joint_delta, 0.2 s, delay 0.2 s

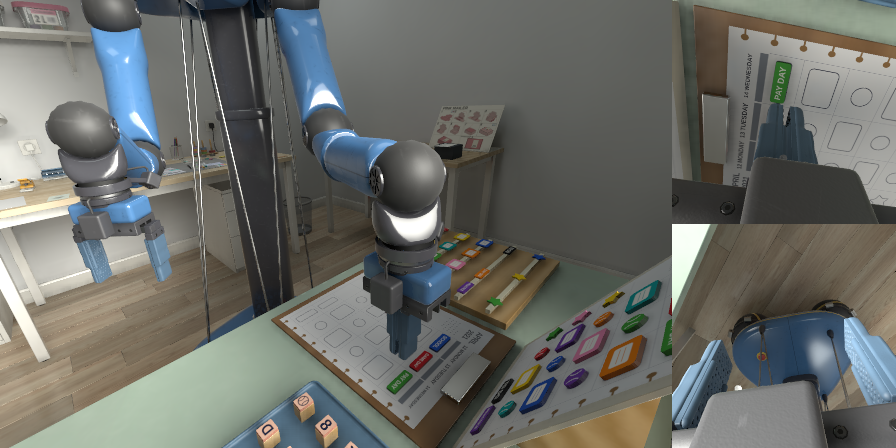R joints -24 19 94 0 -114 24, 500 -27 116, 0 0 -100, 0 -100 0, 94. L joints 19 34 60 0 -93 -64, 604 396 57, 1 1 -100, -71 -71 -1, 4. Torso joints 653. Base. Camera 936 339 362, -93 -6 -37, -5 100 -5

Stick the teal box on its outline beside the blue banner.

L577379698500421423534 B500500500
